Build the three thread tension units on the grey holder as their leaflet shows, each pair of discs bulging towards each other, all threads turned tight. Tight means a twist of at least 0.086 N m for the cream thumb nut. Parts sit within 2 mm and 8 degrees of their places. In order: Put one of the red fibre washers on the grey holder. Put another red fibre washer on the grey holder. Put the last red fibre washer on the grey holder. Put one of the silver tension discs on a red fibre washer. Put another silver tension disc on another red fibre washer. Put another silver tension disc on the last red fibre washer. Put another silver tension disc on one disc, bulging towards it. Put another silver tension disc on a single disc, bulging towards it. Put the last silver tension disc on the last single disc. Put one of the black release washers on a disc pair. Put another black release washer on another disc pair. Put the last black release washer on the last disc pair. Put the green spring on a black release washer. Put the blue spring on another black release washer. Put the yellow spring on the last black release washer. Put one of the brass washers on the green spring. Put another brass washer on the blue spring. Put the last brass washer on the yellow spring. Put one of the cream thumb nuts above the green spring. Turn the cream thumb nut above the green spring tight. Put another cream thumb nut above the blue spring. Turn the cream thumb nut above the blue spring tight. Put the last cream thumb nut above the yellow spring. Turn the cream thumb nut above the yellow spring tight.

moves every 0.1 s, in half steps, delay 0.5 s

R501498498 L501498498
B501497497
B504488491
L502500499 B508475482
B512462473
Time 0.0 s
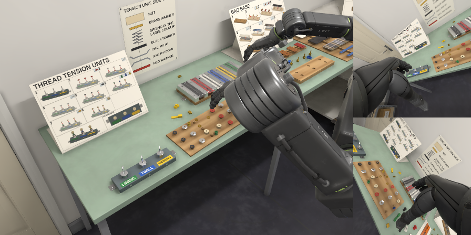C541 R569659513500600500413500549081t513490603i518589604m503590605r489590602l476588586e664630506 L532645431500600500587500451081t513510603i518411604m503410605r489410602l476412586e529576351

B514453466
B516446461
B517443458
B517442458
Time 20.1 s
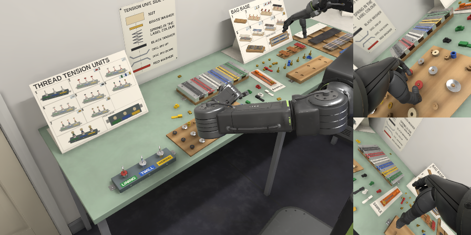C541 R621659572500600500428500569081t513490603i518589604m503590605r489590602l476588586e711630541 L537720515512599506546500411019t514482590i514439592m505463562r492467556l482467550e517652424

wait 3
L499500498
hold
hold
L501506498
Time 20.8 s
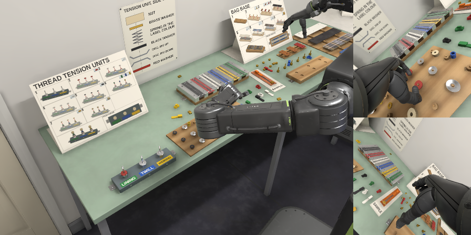C541 R621659572500600500428500569081t513490603i518589604m503590605r489590602l476588586e711630541 L537720514512599506546500411019t514482590i514439592m505463562r492467556l482467550e517652424

L501514498
L499526498
L499536498
L499536498
L499532498
hold
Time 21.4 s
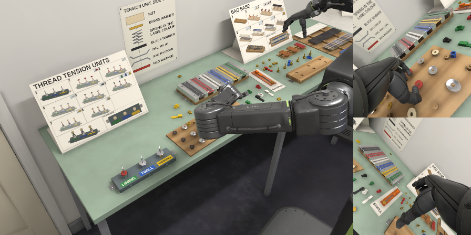C541 R621659572500600500428500569081t513490603i518589604m503590605r489590602l476588586e711630541 L537721515512599506546500411019t514482590i514439592m505463562r492467556l482467550e517653424

L499510498
hold
L501500498t500497500i500503500
Lt501495500i501505500
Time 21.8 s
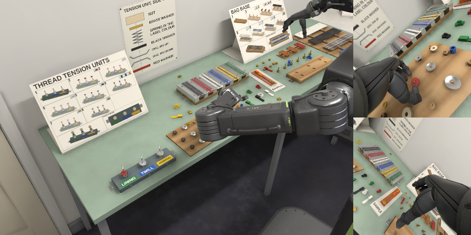C541 R621659572500600500428500569081t513490603i518589604m503590605r489590602l476588586e711630541 L537726515512599506546500411019t514482590i514439592m505463562r492467556l482467550e518656424

hold
Li501505500
Lt500498500i500505500
Li500505500
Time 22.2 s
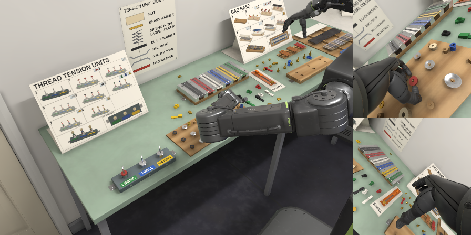C541 R621659572500600500428500569081t513490603i518589604m503590605r489590602l476588586e711630541 L537728515512599506546500411018t514482590i514440592m505463562r492467556l482467550e519657424

Lt500501500i500501500
Lt500499499i500502499m500500499r500499499l500500499
Lt500498499i500502498m500500497r500500497l501500498
Lt500496499i500504499
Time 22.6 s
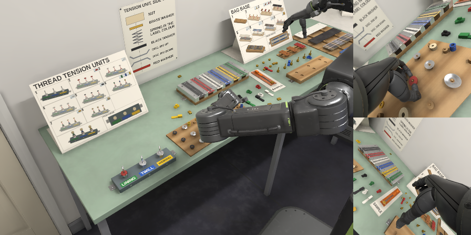C541 R621659572500600500428500569081t513490603i518589604m503590605r489590602l476588586e711630541 L537728515512599506546500411010t514477590i515446592m505463562r492467556l482467550e519657424

Li501504499m500500497l501500498
Lm500500497r500500498l500500498
Lr500500498
Lm500500498r500500498l500499498
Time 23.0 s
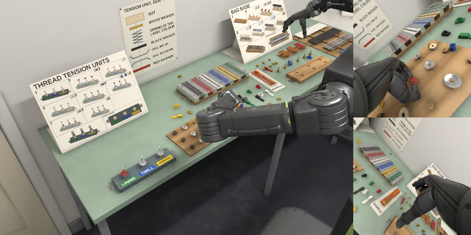C541 R621659572500600500428500569081t513490603i518589604m503590605r489590602l476588586e711630541 L537728515512599506546500411010t514477590i515447592m505463561r492466555l482467549e519657424

hold
hold
L499500498r500499499l500499499
L500498500
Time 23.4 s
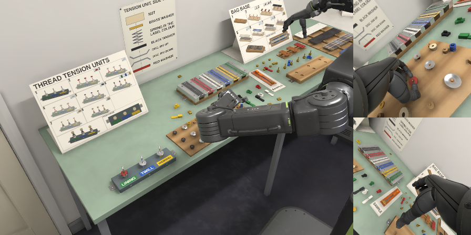C541 R621659572500600500428500569081t513490603i518589604m503590605r489590602l476588586e711630541 L537728515512599506546500411009t514476590i515447592m505463557r492467552l482467546e519657424

hold
L500494500
L499492498
L499486498
L499476496
L496466495
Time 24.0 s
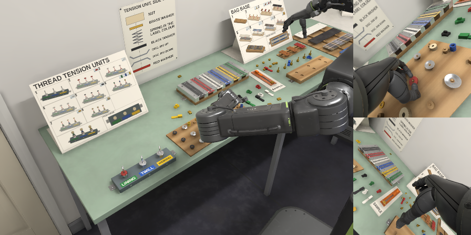C541 R621659572500600500428500569081t513490603i518589604m503590605r489590602l476588586e711630541 L537727515512599506546500411009t515476591i515447592m505463556r492466550l482466545e519657425

L485456484e487470483
L466452470500496500500e481460470
L441458448500494500500
L420466429500490500500
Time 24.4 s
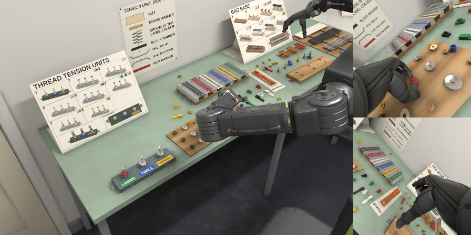C541 R621659572500600500428500569081t513490603i518589604m503590605r489590602l476588586e711630541 L537726515512599506546500411009t514476591i515447592m505463556r492466550l482466545e518656424

L403474415500490500500
L393476408500488500500
L389476403500488500500e490462401
L387476401500488500500
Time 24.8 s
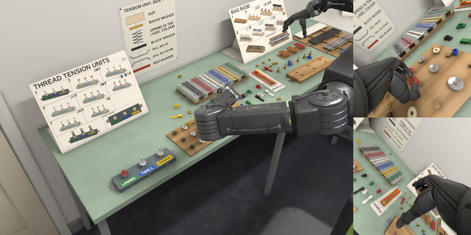C541 R621659572500600500428500569081t513490603i518589604m503590605r489590602l476588586e711630541 L534720513511599506547500412009t515476591i515447592m505463556r492466550l482466545e516651420

L387476401500488500500
L387478401500488500500
L387478401500488500500
L385478402500488500500
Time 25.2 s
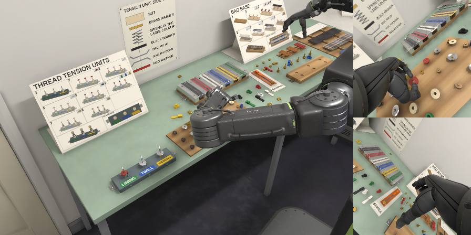C541 R621659572500600500428500569081t513490603i518589604m503590605r489590602l476588586e711630541 L520716500511599507552500414009t515476591i515447592m505463556r492466550l482466545e513646405

L385478402500488500500e512472438
L385482402500488500500
L385484402500488500500
L384488400500488500500
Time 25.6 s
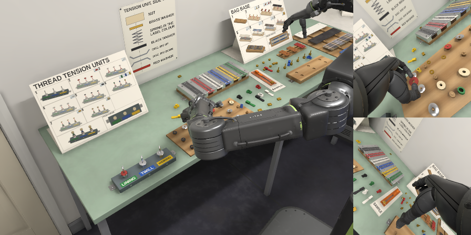C541 R621659572500600500428500569081t513490603i518589604m503590605r489590602l476588586e711629541 L502713485511599508557500418009t514476591i515447592m505463556r492466550l482466545e514641390

L384490400
L387494401499492502500
L397496409
L411500421
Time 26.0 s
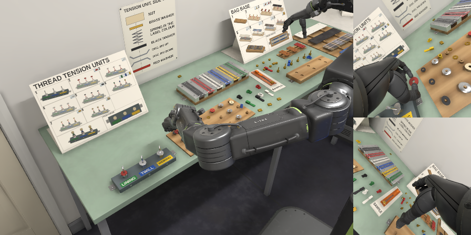C541 R621659572500600500428500569081t513490603i518589604m503590605r489590602l476588586e711630541 L485710470511599509562500421009t514476591i515447592m505463556r492466550l482466545e516637381

L434508444
L458518462
L477518479
hold
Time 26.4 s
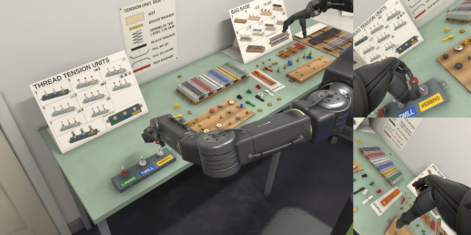C541 R621659572500600500428500569081t513490603i518589604m503590605r489590602l476588586e711630541 L467708455510599509566500425009t514476591i515447592m505463556r492466550l482466545e518638377

hold
hold
hold
hold
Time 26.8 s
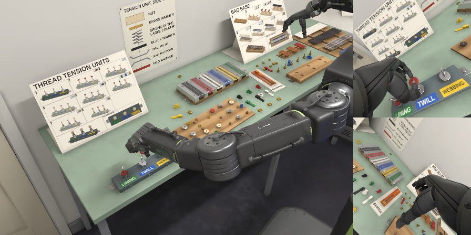C541 R621659572500600500428500569081t513490603i518589604m503590605r489590602l476588586e711630541 L457710446510599509566500425009t514476591i515447592m505463556r492466550l482466545e518640377

hold
L504498501
hold
L504498501
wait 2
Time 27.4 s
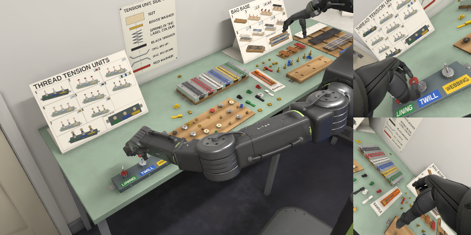C541 R621659572500600500428500569081t513490603i518589604m503590605r489590602l476588586e711630541 L456711445510599508566500425009t514476591i515447592m505463556r492466550l482466545e518640377

L502498499501500498500
L502500499510500491500
L500502500518500482500
L499504498518500482500
L499504498
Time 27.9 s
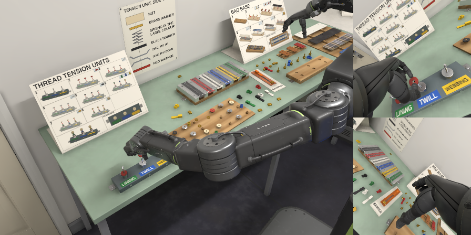C541 R621659572500600500428500569081t513490603i518589604m503590605r489590602l476588586e711630541 L456711445509599508566500425009t514476591i515447592m505463556r492466550l482466545e518640377

L502506499507500496500
L502508499
L502510499
L502512499
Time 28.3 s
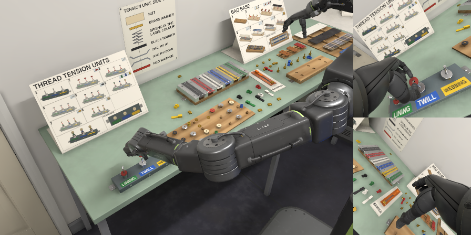C541 R621659572500600500428500569081t513490603i518589604m503590605r489590602l476588586e711630541 L456712446516598515566500425009t514476591i515447592m505463556r492466550l482466545e518642378

L502514499
L502514499
L502514499
L502514499
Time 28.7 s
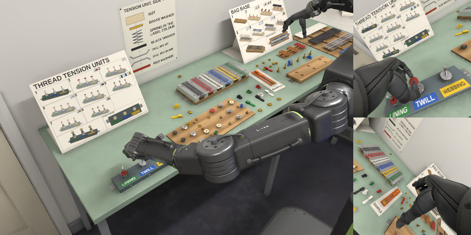C541 R621659572500600500428500569081t513490603i518589604m503590605r489590602l476588586e711630541 L456713446518597517566501425009t514476591i515447592m505463556r492466550l482466545e518643379

L502514499e498504509
L502514499e495504512
L502514499
L502516499
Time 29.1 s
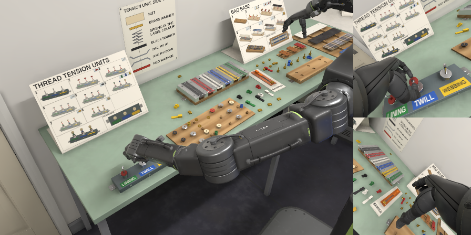C541 R621659572500600500428500569081t513490603i518589604m503590605r489590602l476588586e711630541 L456715446518597518566501425009t514476591i515447592m505463556r492466550l482466545e518645379

L504514499
L504514499
L502514499
L502512499
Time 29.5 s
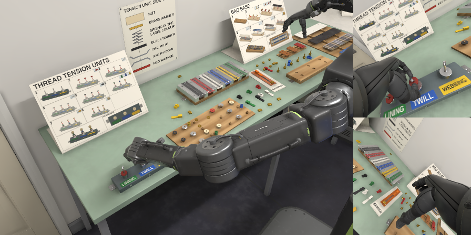C541 R621659572500600500428500569081t513490603i518589604m503590605r489590602l476588586e711630541 L456718446518597518566501425009t514476591i515447592m505463556r492466550l482466545e517645380

L502508499
hold
hold
hold
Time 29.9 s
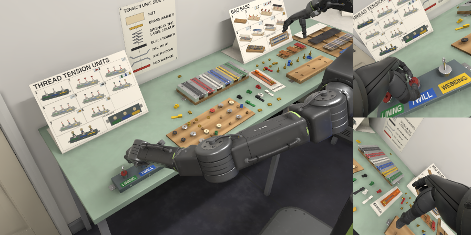C541 R621659572500600500428500569081t513490603i518589604m503590605r489590602l476588586e711630541 L456720446518597518566501425009t514476591i515447592m505463556r492466550l482466545e517646381

Lt501498499i500503498r500499499
Lt500499500i500501500r500499500
Lt500501500i500499500r500501500
Lt499502500i500498500r500501501
Lt500503500i500497500
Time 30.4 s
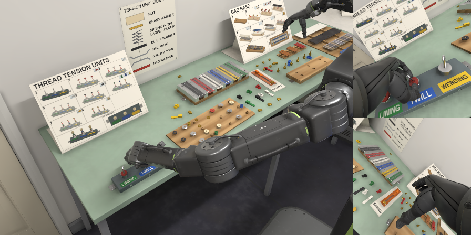C541 R621659572500600500428500569081t513490603i518589604m503590605r489590602l476588586e711630541 L456721446518597518566501425009t514476591i515447592m505463556r492466550l482466545e517647382

Lt499504500i499494500m500500503r500500502l500501502
Lt500502500m500500504r500500503
Lm500500505r500500504l500501503
L501496498l501501502
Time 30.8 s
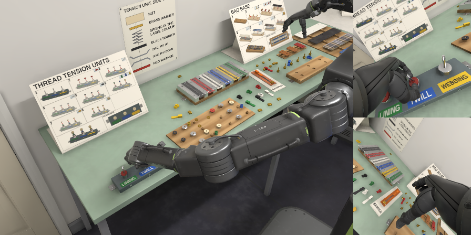C541 R621659572500600500428500569081t513490603i518589604m503590605r489590602l476588586e711630541 L456721446518597518566501425010t514477591i515447592m505463556r492466550l482466545e517647382

L502484499l501501502
L502466499m500500501r500500501
L502436499l500500501
L507412504t500502500i500499500l500500501
